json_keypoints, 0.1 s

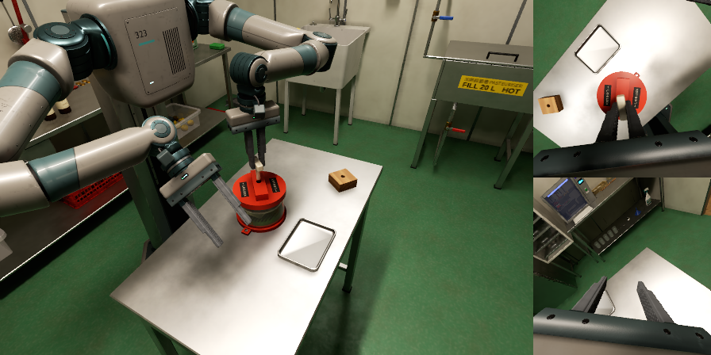R 580 -282 200, 74 -5 -67, -51 -69 -51, 70. L 484 -50 204, 0 0 -100, -55 -84 0, 17. Camera 919 -607 700, -46 64 -62, 83 56 -5
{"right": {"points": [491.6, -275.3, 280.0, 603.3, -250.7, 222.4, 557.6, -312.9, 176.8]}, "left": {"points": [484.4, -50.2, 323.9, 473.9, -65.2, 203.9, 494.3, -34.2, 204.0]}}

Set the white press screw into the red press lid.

{"right": {"points": [492.1, -273.1, 280.8, 603.9, -248.4, 223.2, 558.1, -310.7, 177.6]}, "left": {"points": [483.6, -47.9, 324.0, 475.4, -59.8, 203.9, 491.6, -35.2, 204.0]}}
